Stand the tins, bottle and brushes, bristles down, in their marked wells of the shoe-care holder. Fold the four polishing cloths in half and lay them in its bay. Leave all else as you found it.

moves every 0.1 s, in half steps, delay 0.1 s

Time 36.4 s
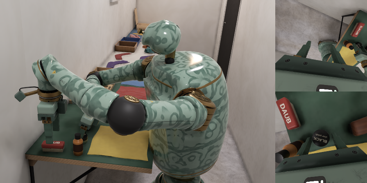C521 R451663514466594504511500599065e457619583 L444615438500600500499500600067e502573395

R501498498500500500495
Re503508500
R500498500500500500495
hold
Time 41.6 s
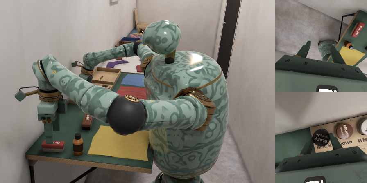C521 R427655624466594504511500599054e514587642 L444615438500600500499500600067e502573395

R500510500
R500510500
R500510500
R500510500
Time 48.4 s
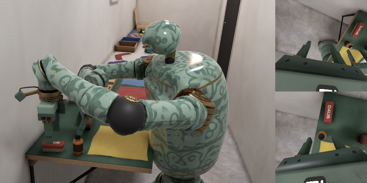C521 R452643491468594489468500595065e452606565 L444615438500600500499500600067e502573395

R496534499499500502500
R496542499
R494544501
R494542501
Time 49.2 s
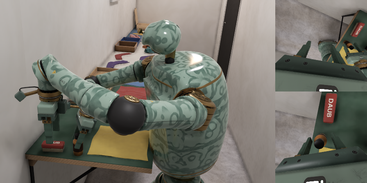C521 R450658491467594489468500595065e455620567 L444615438500600500499500600067e502573395

hold
hold
hold
R500498500500500500497
hold
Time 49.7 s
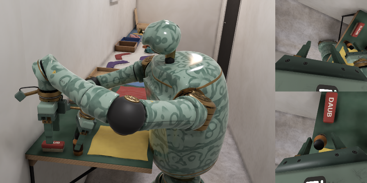C521 R450658491467594489468500595062e456621567 L444615438500600500499500600067e502573395

R500498500500500500497
hold
R502500501500500500497
hold
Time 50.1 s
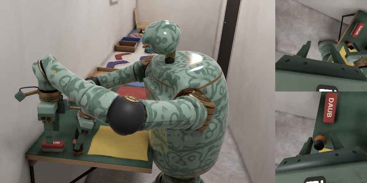C521 R450658491467594489468500595056e456621567 L444615438500600500499500600067e502573395

R502500501500500500497
hold
R501498498500500500497
hold
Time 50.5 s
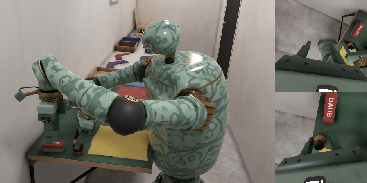C521 R450658491467594489468500595050e456621567 L444615438500600500499500600067e502573395

R502498501500500500497
hold
R502500501500500500497
hold
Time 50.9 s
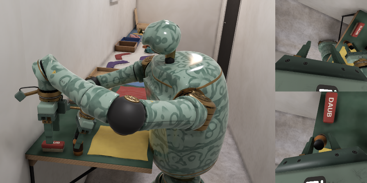C521 R450658491468594489468500595044e455621567 L444615438500600500499500600067e502573395

R500500500500500500497
hold
R500498500499500502497
Re503508500
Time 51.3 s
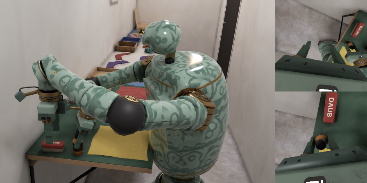C521 R450658491467594489468500595039e456621567 L444615438500600500499500600067e502573395

R502498501500500500497
hold
R500498500500500500497
hold
hold
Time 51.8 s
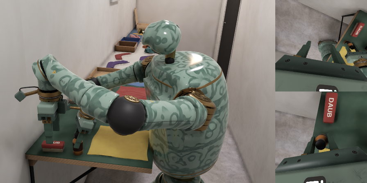C521 R449658491467594489468500595038e456622567 L444615438500600500499500600067e502573395

hold
R502486501
R503472502
R502456504
R502446504
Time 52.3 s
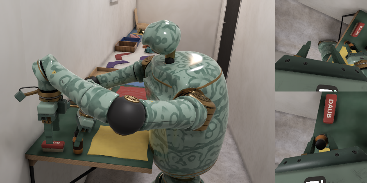C521 R450655491467594489468500595038e454617567 L444615438500600500499500600067e502573395

R501434508
R501432516e489444509
R500440542501502498500e493452534
R497456571501504498500e500464563
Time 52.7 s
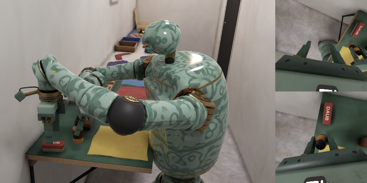C521 R450641494467594489468500595038e452606570 L444615438500600500499500600067e502573395

R494476593500506500500e509480589
R491490604500508500500e521494603
R493498607500508500500e532502608
R493500607500508500500e542504605
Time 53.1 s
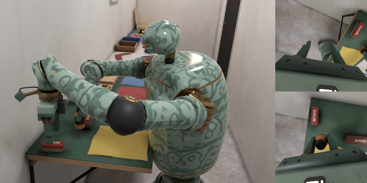C521 R448637514467594490472501596038e456604591 L444615438500600500499500600067e502573395

R493502607503508500500e549506605
R492500609503508500500e558504602
R492500609500508500500
R492500609500508500500
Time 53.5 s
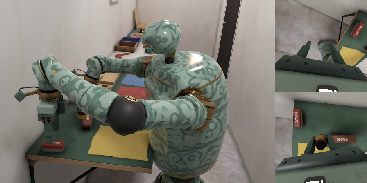C521 R446637536467594492477500597038e468605613 L444615438500600500499500600067e502573395

R492498609502508501500
R493498607503508500500
R492498606501508498500
R492498606500508500500
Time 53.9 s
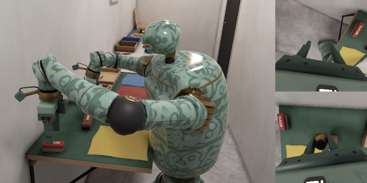C521 R445636559467594494483500598038e487600631 L444615438500600500499500600067e502573395

R492498609502508501500
R494498606502506501500
R492498606500506500500
R492498606500508500500
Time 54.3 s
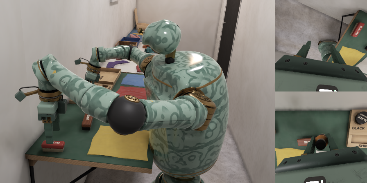C521 R443636582466594495488500599038e509588641 L444615438500600500499500600067e502573395

R493498607502508501500
R494498606502506501500
R494498606500506500500e550482501
R492496609500508500500
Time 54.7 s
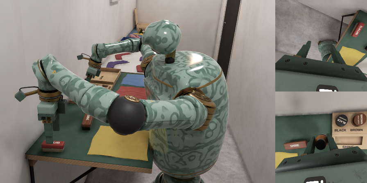C521 R441636605466594497493500600038e524580642 L444615438500600500499500600067e502573395

R492498606502508501500
R493498605503508500500
R494496603501508498500
R493498607500508500500e504506501
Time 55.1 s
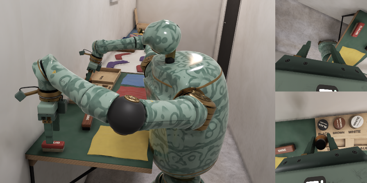C521 R439636627466594499499500600038e529579642 L444615438500600500499500600067e502573395

R493498605502506501500e499510502
R493498605502506501500e493514503
R493498605500508500500
R493498605500508500500
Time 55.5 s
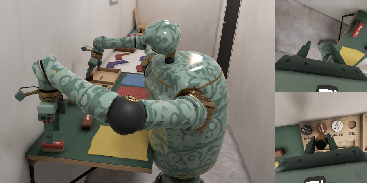C521 R438636650466594501503501600038e528581642 L444615438500600500499500600067e502573395

R492498606503508500500
R491500604503508500500
R491510594502506501500
R490522581502506501500
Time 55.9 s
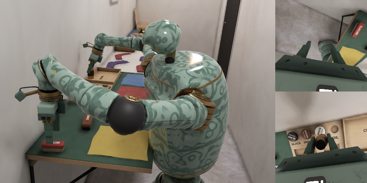C521 R436636672466594503509501600038e520585642 L444615438500600500499500600067e502573395

R488532555
R490538532
R492534519
R495524511
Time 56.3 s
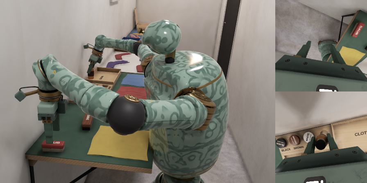C521 R434643683466594504511500599038e513589642 L444615438500600500499500600067e502573395

R498512506
hold
hold
hold
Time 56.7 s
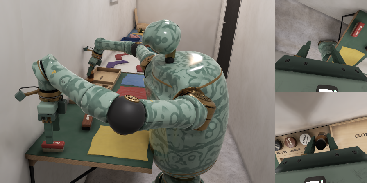C521 R433645685466594504511500599038e511590641 L444615438500600500499500600067e502573395

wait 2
R498502499
R498508499
R496510499
R497508500
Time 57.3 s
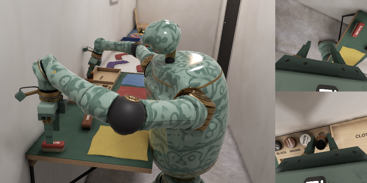C521 R433647685466594504511500599038e511590641 L444615438500600500499500600067e502573395

R497508500
R497510500
R498510499
R500510500
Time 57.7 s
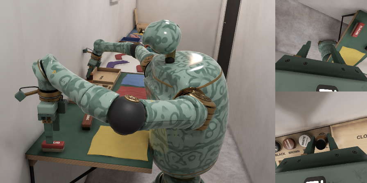C521 R432649685466594504511500599038e510591641 L444615438500600500499500600067e502573395

R500510500
R500510500
R500510500
R502510501
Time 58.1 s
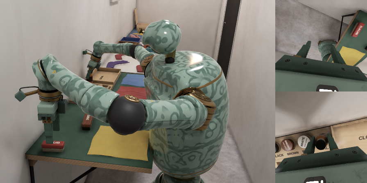C521 R432652685466594504511500599038e509591641 L444615438500600500499500600067e502573395

R503510500
R501508498
R500508500
R500510500
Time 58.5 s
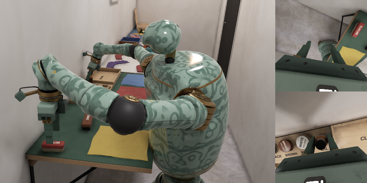C521 R432654685466594504511500599038e508592641 L444615438500600500499500600067e502573395

R501510498
R501510498
R503508500
R500498500
